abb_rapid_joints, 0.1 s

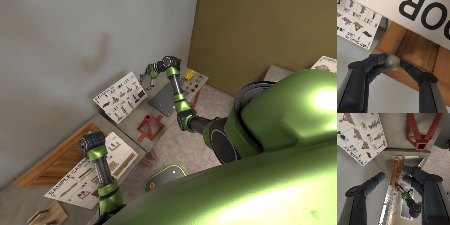R joints 11 30 88 54 -79 167, 676 -161 372, -1 63 -77, -91 -33 -27, 36, tips 0 -27 146, 12 26 146, -12 26 147. L joints -7 -7 123 -42 -96 -40, 537 272 285, 77 14 -62, -45 81 -37, 21, tips 0 19 145, 12 -21 146, -12 -17 146. Torso joints 730. Base. Camera 94 -33 960, 45 -25 -86, -48 -88 0
T_ROB_R: MoveAbsJ [11.1,29.7,87.6,54.3,-78.9,166.5], vmax, fine, tool0;
T_ROB_R: g_MoveTo 36.0;
T_ROB_R: Set_thumb [0.0,-27.2,145.8];
T_ROB_R: Set_index [11.5,25.9,146.3];
T_ROB_R: Set_middle [-11.5,25.9,146.7];
T_ROB_L: MoveAbsJ [-6.9,-7.0,122.8,-41.9,-96.2,-40.3], vmax, fine, tool0;
T_ROB_L: g_MoveTo 20.8;
T_ROB_L: Set_thumb [0.0,18.9,145.3];
T_ROB_L: Set_index [11.5,-21.1,146.0];
T_ROB_L: Set_middle [-11.5,-16.9,146.3];
Set_torso [729.7];
Set_base [0.0,0.0,0.0];

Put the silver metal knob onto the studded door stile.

T_ROB_R: g_MoveTo 35.7;
T_ROB_R: Set_thumb [0.0,-27.2,145.9];
T_ROB_R: Set_index [11.5,26.4,146.2];
T_ROB_R: Set_middle [-11.5,26.4,146.6];
T_ROB_L: MoveAbsJ [-6.9,-6.6,122.4,-42.0,-95.9,-40.0], vmax, fine, tool0;
T_ROB_L: g_MoveTo 6.0;
T_ROB_L: Set_thumb [0.0,9.3,142.4];
T_ROB_L: Set_index [11.5,-11.4,143.2];
T_ROB_L: Set_middle [-11.5,-12.4,145.0];
Set_base [0.0,0.2,0.0];
